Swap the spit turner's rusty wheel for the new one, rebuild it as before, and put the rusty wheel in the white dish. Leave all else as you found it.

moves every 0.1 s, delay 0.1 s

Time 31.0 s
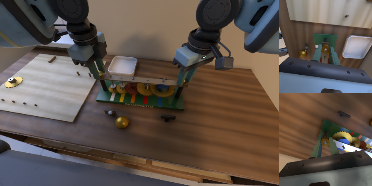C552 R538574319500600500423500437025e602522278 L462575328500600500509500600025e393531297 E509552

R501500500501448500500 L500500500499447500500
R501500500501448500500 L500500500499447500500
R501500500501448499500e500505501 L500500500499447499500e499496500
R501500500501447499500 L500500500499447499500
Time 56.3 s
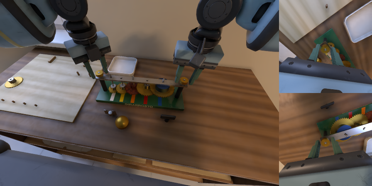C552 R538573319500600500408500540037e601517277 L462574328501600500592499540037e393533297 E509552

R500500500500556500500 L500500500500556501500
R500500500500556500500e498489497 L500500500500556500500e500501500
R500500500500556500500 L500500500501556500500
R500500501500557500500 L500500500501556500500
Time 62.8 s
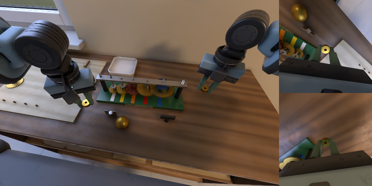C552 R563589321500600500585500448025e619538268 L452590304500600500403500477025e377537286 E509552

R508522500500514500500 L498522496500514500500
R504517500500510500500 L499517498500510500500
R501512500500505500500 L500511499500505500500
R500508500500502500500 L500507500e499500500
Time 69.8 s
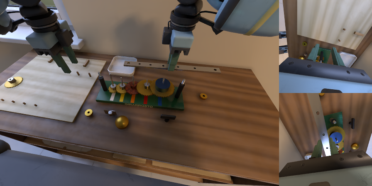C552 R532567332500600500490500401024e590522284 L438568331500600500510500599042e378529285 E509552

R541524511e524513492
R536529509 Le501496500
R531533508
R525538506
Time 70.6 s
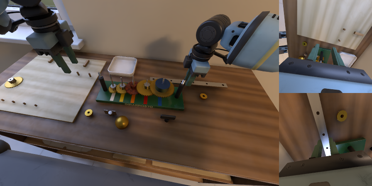C552 R553596338500600499490499401024e602538280 L438568331500600500510500599042e378529285 E509552

R499508500501501500500
R499504500
R500504499
hold
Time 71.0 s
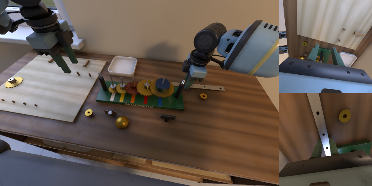C552 R553598338500600500489500401024e602539280 L438568331500600500510500599042e378529285 E509552

hold
R500501500
R500501500500499500513
hold
R500500499500500500500
hold
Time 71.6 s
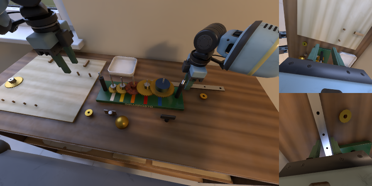C552 R553599338500600500490500401037e602539280 L438568331500600500510500599042e378529285 E509552

R500499500
R500495500
R500489500500500500536
R499476500e499485500
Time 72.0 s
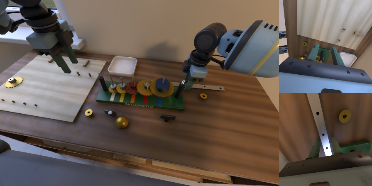C552 R553597338500600500489500401039e603538280 L438568331500600500510500599042e378529285 E509552

R497464499e498480500
R493454497e496476500
R489451494e494475501
R482452491e490475501 Le500498500
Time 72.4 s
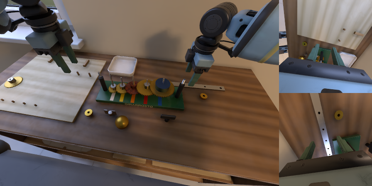C552 R551581337500600501489500401073e601528280 L438568331500600500510500599042e378528285 E509552

R474457487
R465467482
R459476479
R457490478
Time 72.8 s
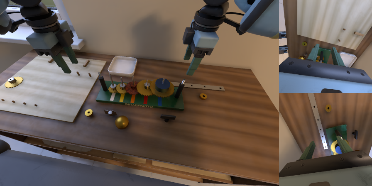C552 R539564331500600501489501401073e595521281 L438568331500600500510500599042e378528285 E509552

R458500479e480493507
R466508483
R478511488
R490510494499499501500
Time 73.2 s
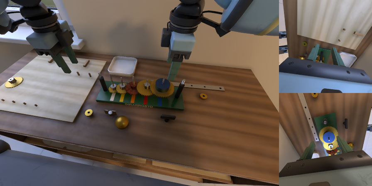C552 R523565322500600501489501401073e588519284 L438568331500600500510500599042e378528285 E509552

R497506499
hold
hold
R500500500
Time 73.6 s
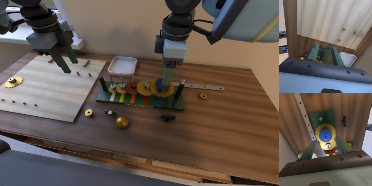C552 R521567321500600500490500400073e588521284 L438568331500600500510500599042e378528285 E509552

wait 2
R500508500
R500516500
R500523500
R499525500
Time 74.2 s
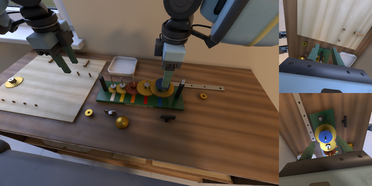C552 R521571322500600500490500400073e588524285 L438568331500600500510500599042e378528285 E509552

R500522500
R500517500e500506501
R500511500
R500505499
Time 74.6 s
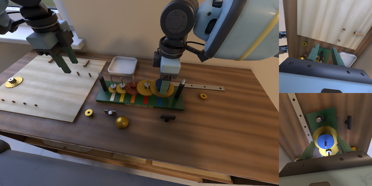C552 R521580321500600500490500401073e588527285 L438568331500600500510500599042e378528285 E509552

R500502500
hold
hold
R500500499500500500469
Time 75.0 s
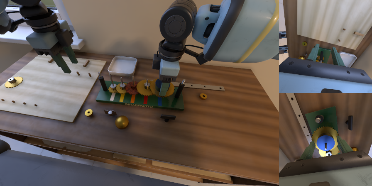C552 R521581322500600500490500400073e589527285 L438568331500600500510500599042e378528285 E509552

hold
R500500500
hold
hold
hold
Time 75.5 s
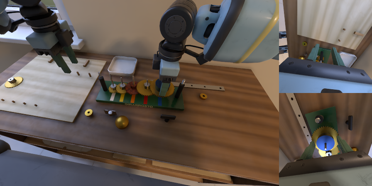C552 R521581321500600500490500400073e589527285 L438568331500600500510500599042e378528285 E509552

hold
hold
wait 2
R500492500
R500485500
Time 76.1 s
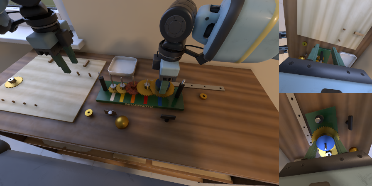C552 R521581321500600500490500400054e589527285 L438568331500600500510500599042e378528285 E509552

R500478500
R500474500
R500472500
R500474499e497483497
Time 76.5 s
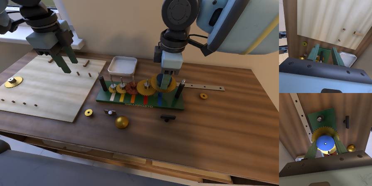C552 R521571321500600500490500400054e588523285 L438568331500600500510500599042e378528285 E509552

R502471495
R505469489
R510473477
R514480466
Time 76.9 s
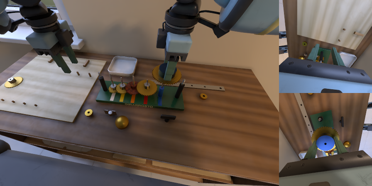C552 R523559318500600500490500400054e591516282 L438568331500600500510500599042e378528285 E509552

R517491459
R517502456e530498483
R517513456e529501483
R517521458
